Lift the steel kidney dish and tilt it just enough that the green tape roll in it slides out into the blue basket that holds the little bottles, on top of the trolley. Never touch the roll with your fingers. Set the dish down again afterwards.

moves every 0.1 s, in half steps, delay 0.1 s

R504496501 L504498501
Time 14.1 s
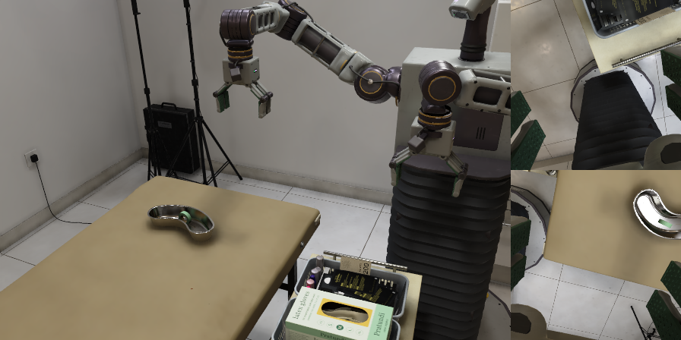C528 R490613560501600500410501543112e525571654 L587629481500600500410500544112e686592470

hold
R501498503500502500500
R498500506500504500500
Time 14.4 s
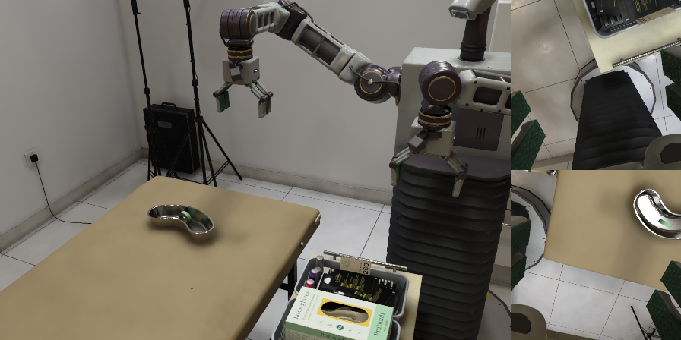C528 R490613560501600500410501543112e525571654 L587629481500600500410500544112e686592470

R495502509500506500500 L502496501
R492504510499508502500e495510503
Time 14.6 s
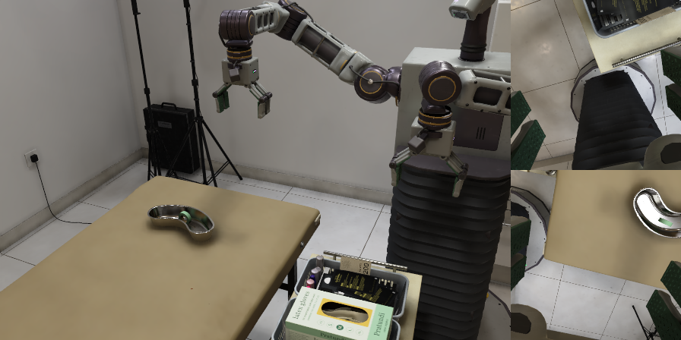C528 R489614561501600500411501545112e525571654 L587629480500600500410500544112e686592470

R490508511499512502500e493514502
R489510513500514500500e493514502
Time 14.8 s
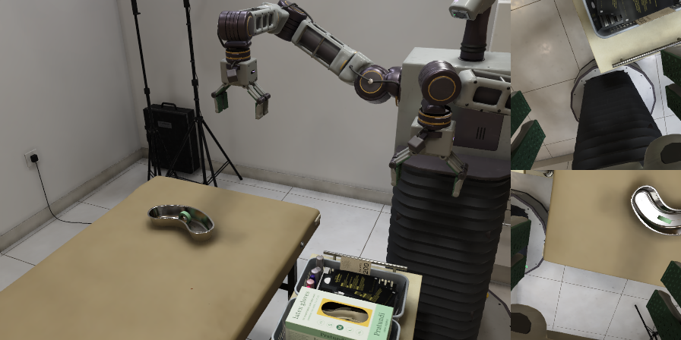C528 R488614562500600500412500548112e525572655 L587629480500600500410500544112e686592471

R486512517500516500500e492514504
R484514518500520500500e492516504
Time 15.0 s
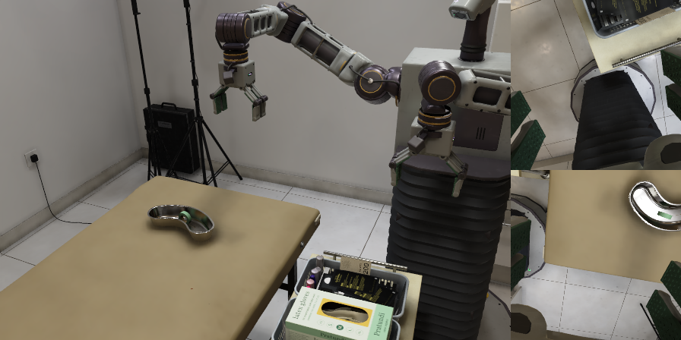C528 R486616563501600500415501553112e524573655 L587629480500600500410500544112e686592471

R481518519500522500500e492520506
R481522519500522500500e492522506
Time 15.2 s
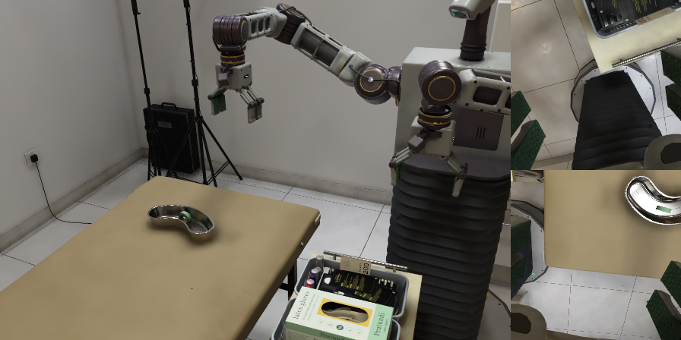C528 R484618565501600500420501560112e524575656 L587629480500600500410500544112e686592471

R479524519500524500500e490524505
R481528521501526498500e490526505
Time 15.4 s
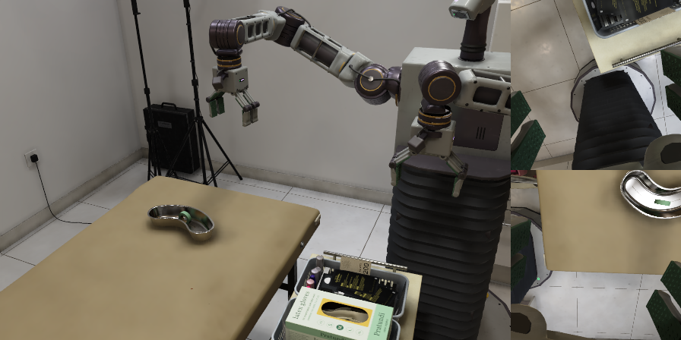C528 R482621567501600500425501566112e523577658 L587629480500600500410500544112e686592471

R478530522501528498500e490528505
R479534520500528500500e488532505
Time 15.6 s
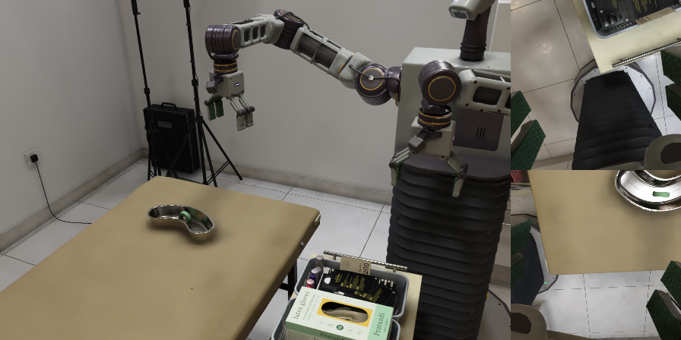C528 R479624569502600500432502574112e523579659 L587629480500600500410500544112e686592471

R479536520502530501500e486534504
R481538519503530499500e487534502
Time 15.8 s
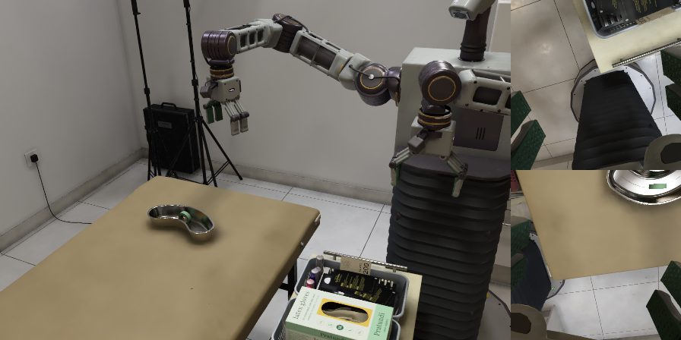C528 R476629571502600500441502581112e522583660 L587629480500600500410500544112e686592471

R482542517503532499500e485536499 L504498501
R482544515504532499500e485538499
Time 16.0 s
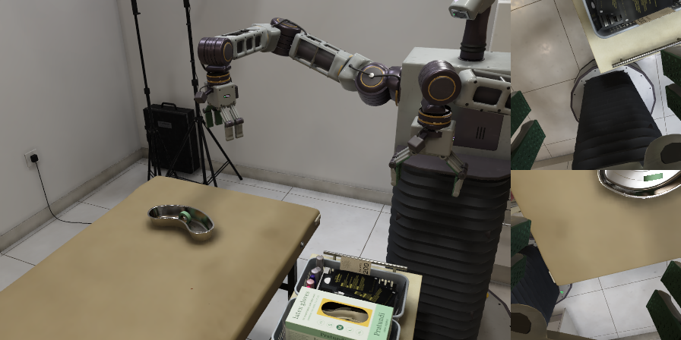C528 R474633573503600500451502587112e521586661 L587629480500600500410500544112e686592470

R483546513504532501500e484538497
R486548512504532501500e485538495
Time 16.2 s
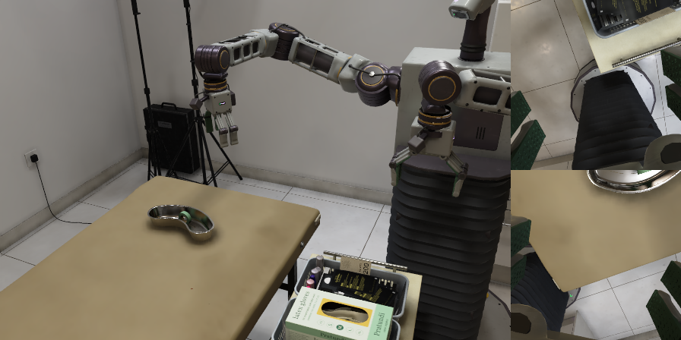C528 R472638574504600501462500592112e520590661 L587629480500600500410500544112e686592470

R489550509504532499500e483540493
R490550505506532500500e484536491
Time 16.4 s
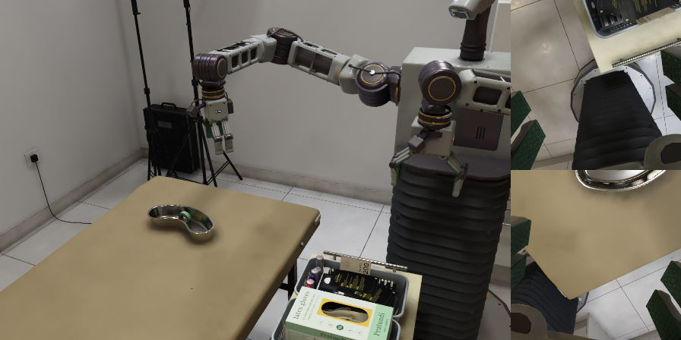C528 R470643575504600502471499596112e519593661 L587629480500600500410500544112e686592470

R491550501506530502500e485534489
R492550499505530504500e483538486
